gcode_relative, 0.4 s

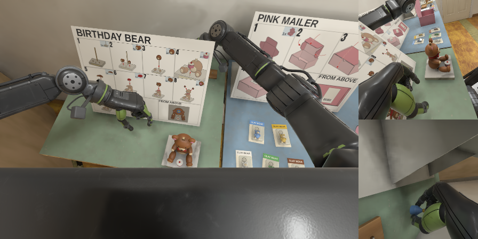R 592 -6 40, 45 21 -87, -43 90 0, 7, tips 15 31 123, 16 64 124, 6 43 66, -10 40 59, -21 40 54. L 291 127 99, -32 -15 -94, -24 97 -7, 28, tips 15 -17 124, 15 -77 125, 6 -44 75, -10 -40 66, -21 -39 60. Base. Head 0 66. Camera 83 1 612, 41 0 -91, 0 -100 0

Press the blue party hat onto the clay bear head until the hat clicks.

T1 G91 G1 X-1.0 Y-0.7 Z1.7 A0.0 B0.0 C0.0 S0.0
T1 M100 (thumb) -0.2 0.5 -0.3
T1 M100 (index) -0.3 -0.4 -0.2
T1 M100 (middle) 0.0 1.0 -0.4
T1 M100 (ring) -0.4 1.5 -1.0
T2 G91 G1 X0.0 Y0.0 Z0.0 A0.0 B0.0 C0.0 S28.1
